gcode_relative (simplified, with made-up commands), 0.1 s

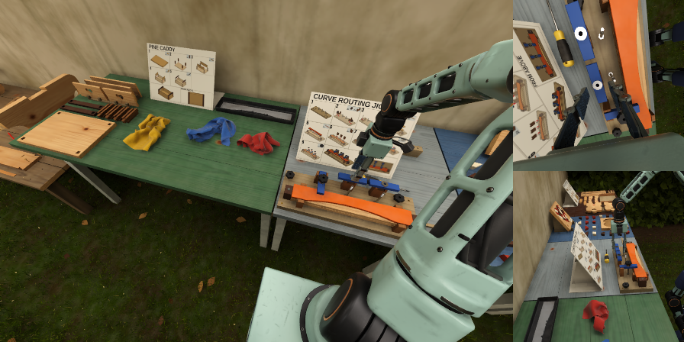R 524 -78 942, 0 0 -100, -100 3 0, 46. Base. Camera -8 155 1528, 58 17 -79, 27 -96 0

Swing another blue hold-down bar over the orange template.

G91 G1 X0.1 Y-0.8 Z-0.2
